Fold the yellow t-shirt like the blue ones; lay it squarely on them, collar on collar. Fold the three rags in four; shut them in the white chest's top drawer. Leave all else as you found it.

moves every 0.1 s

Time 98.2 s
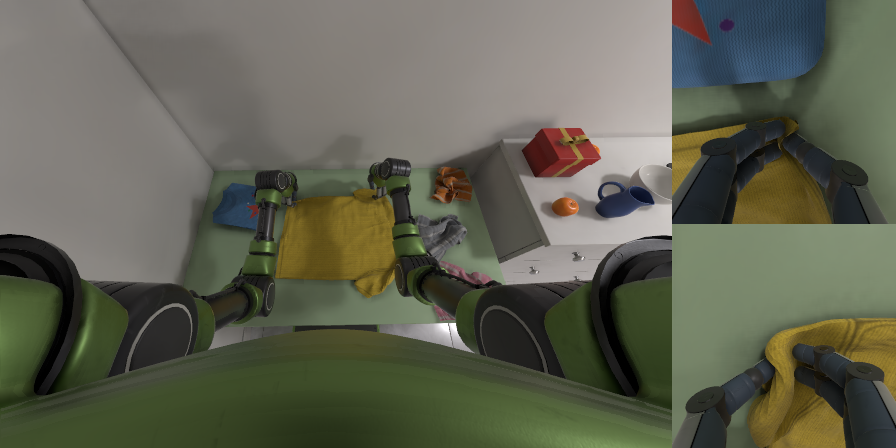C564 R538702388500600500543500410012t500487646i512516647m488516646e550648286 L451702377500600500534500594000t500507647i512493648m488493648e443652274 E500564

Rt500505500i500495500m500495500 Lt500485493i500509495m500510495
Rt500505500i500495500m500495500 Lt500478489i500514493m500514493
Rt500505500i500495500m500495500 Lt500477487i500516492m500516492
Rt500505500i500495500m500496500 L500502498
Rt500506499i500495500m500495500
Rt500502499i500495500m500495500 L500503498
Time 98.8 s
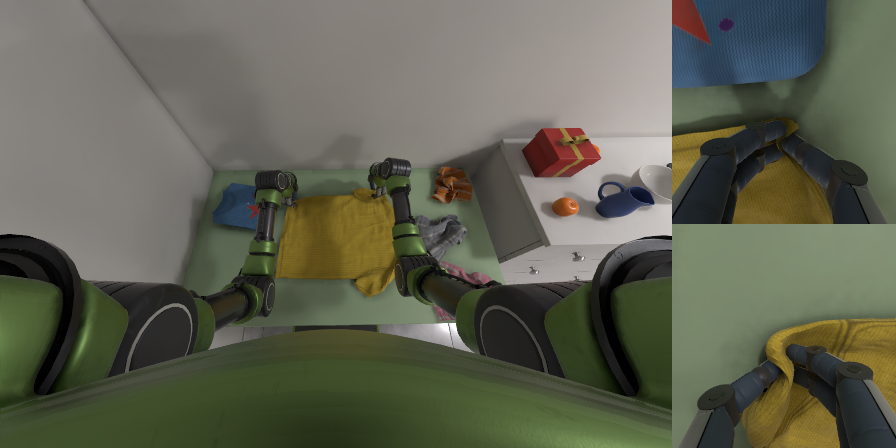C564 R538702388500600501543500410001t500493647i512510647m488511647e550648286 L451702376500600500534499594000t500505646i512493647m488494647e443652273 E500564

Rt500503498i500498499m500498499
R500502499t500511495i500493497m500493497
Rt500518491i500488494m500488494
Rt500522488i500484493m500484493
R500502499
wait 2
R500499499 L500501498500499500500
R500496498501500500500 L500499498
R500491497502500500500 L500496498501500500500
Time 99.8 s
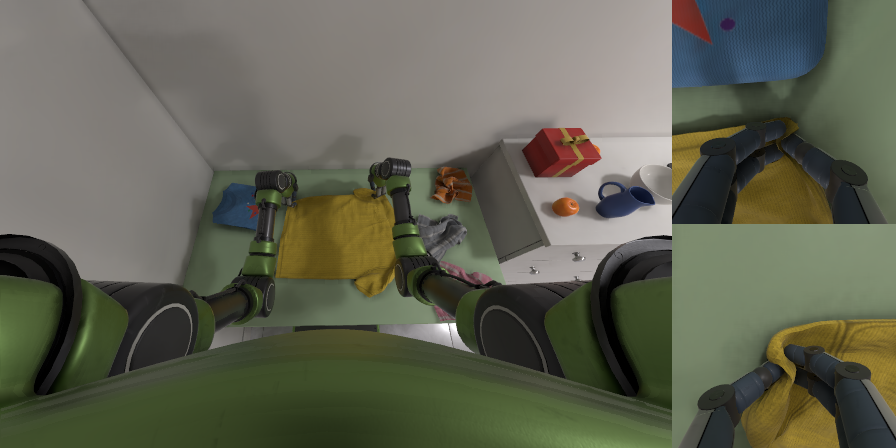C565 R538702388500600501543500410000t500494645i512508646m488510647e550648285 L451702376500600501533499594000t500505646i512493647m488494647e443652273 E500564

R500486496503500500500 L499492497502500500500
R500483494504500500500 L499489497504500500500
R500482493504500500500 L499487496504499500500
R500481492504500500500 L499488496504499500500
R500481490504500500500 L500488495504500500500
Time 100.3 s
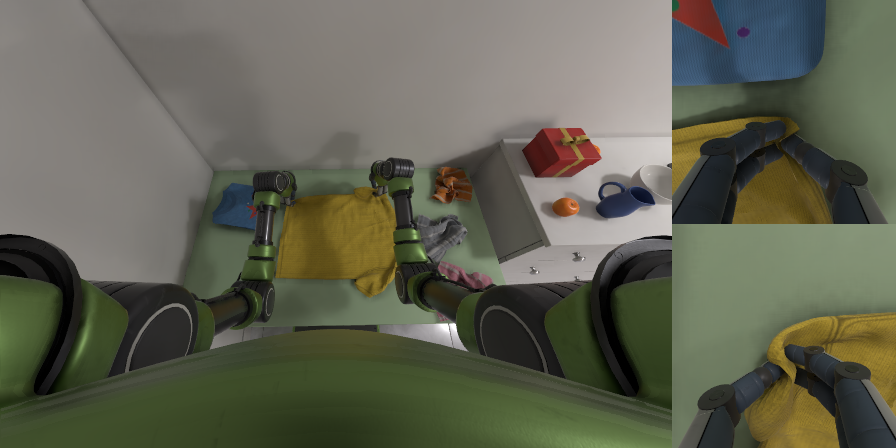C565 R538695386500600506543505410000t500494645i512508646m488510647e551650280 L451698375500600505532495594000t500505646i512493647m488494647e443653269 E500564

R501480488504500500500 L500489494504500500500
R501480486504500500500 L500488493505500501500
R501481484504500500500 L499489491505500501500
R501483483505500500500 L499490491505500500500
R500486483505500500500 L500492491504500500500
